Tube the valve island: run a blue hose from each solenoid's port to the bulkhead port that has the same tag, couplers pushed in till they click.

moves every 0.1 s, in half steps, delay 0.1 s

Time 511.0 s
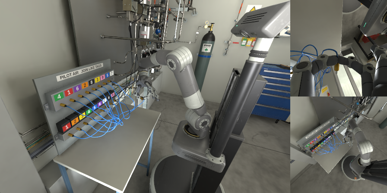C527 R503607451502572431582459460000t500486658i530595676m500506660r470595676e543530413

R473480513485546479500
R471480513485546479500
R468480514483546480500
R465478514483544480500
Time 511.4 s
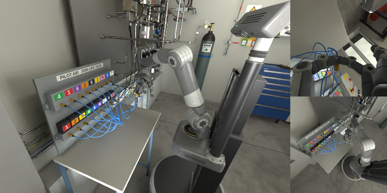C527 R496603454487565425556442440000t500486658i530595676m500506660r470595676e545529420

R461476516481544479500
R454472516478542479500
R446470520477542481500
R436468523475540479500
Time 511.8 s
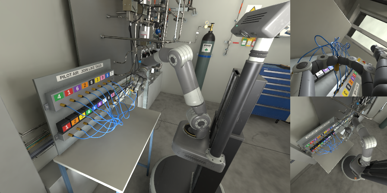C527 R486596457472556422524426438000t500486658i530595676m500506660r470595676e547528426

R428466524474538478500
R423464528471536482500e478516531
R423466528471532486500
R432472525473526493500
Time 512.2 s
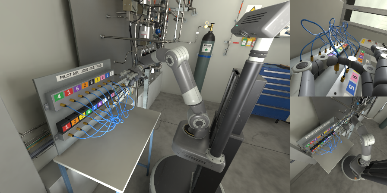C527 R469588463458546421496413452000t500486658i530595676m500506660r470595676e544531433

R443478523478520499500
R458486516484514501500
R472492512489510502500
R486496505
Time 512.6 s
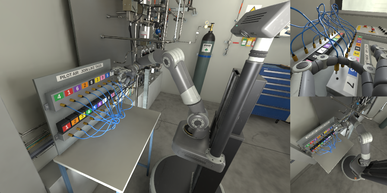C527 R457584468448534421488406467000t500486658i530595676m500506660r470595676e541534439

R496498502
R500500500500502503500
hold
R500498500500500500500
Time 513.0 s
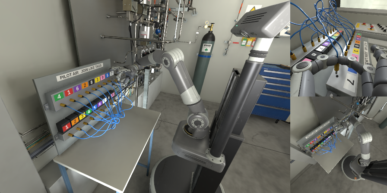C527 R457584468447533422489406468000t500486658i530595676m500506660r470595676e541534439

hold
hold
R492500501
R483498503
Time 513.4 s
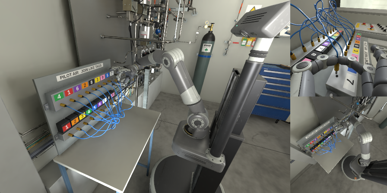C527 R457584468447533422488406468000t500486658i530595676m500506660r470595676e541534439

R480500503
R486500502
R489500502
R490500503
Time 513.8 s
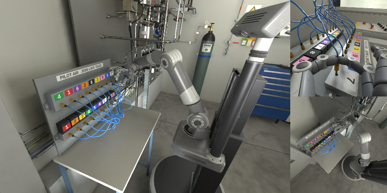C527 R453584468447533422489406468000t500486658i530595676m500506660r470595676e539536441

R495500504
R500498507
R502494511
R504494515
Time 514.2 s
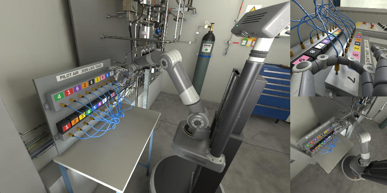C527 R452583469447533422488406468000t500486658i530595676m500506660r470595676e538537441

R505494516
R503492517
R501494516
R501496513
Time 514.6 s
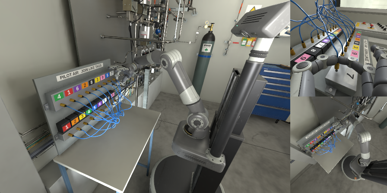C527 R453582471448533422488406468000t500485659i530595676m500507661r470595676e539537443

R499496509
hold
hold
hold
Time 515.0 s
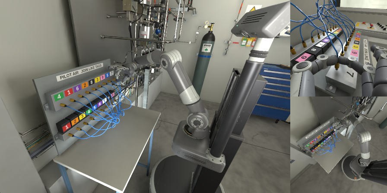C527 R454582472448533422488406468000t500485659i530595676m500507661r470595676e539537444

R496498509t500512493i500501500m500481488
R491496513t500517489m500475481r500501500
R489498512m500474480
R487498511t500518488i500499500m500473480r500499500
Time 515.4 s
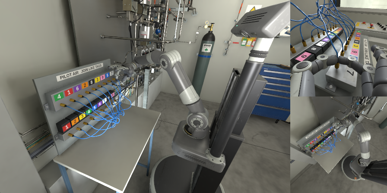C527 R453582473448533421488406468000t500485659i530596676m500507661r470596676e538538445

R477498511
R472498512
R479498509
hold
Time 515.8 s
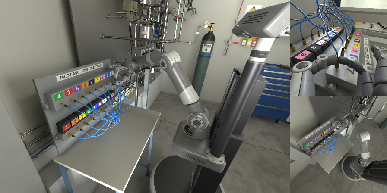C527 R451582474448534421488406467000t500485659i530594676m500507662r470594676e537539446

R491498506
R499498504e498498493
R503498502
R506498502
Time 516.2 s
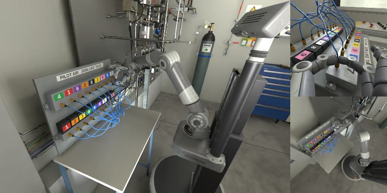C527 R451582474448533422488406468000t500485659i530594676m500507662r470594676e537539445

hold
hold
R502500501t500516489i500503499m500476481r500503499
R500500500t500504495i500515493m500494491r500515493
R500500500t500489498i500519490m500514497r500519490
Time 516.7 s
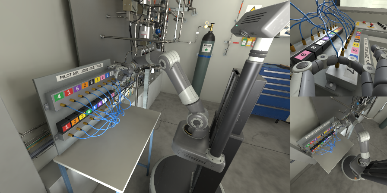C527 R451582474448533422489406468000t500485659i530596675m500507662r470596675e537538445

R502500501t500483501i500522487m500522499r500522486
R514494508t500481502i500516489m500524500r500516489
R526490512t500488502i500513490m500514502r500513490
R547484510500502500500t500495500m500505500
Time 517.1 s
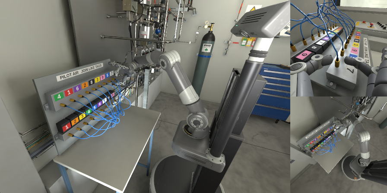C527 R453581475447533422488406468033t500471659i530620661m500527660r470620661e538538445

R566482501501504498500
R584488480501506498500t500500499
R594500460500510500500
R592512446500510500500e573454434
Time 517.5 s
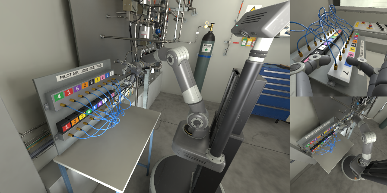C527 R469579473444534424487406468038t500468658i530625657m500530660r470624657e547531441

R584518443500510500500e577462440
R568522448501508498500
R555518456501506498500
R541514468501504498500
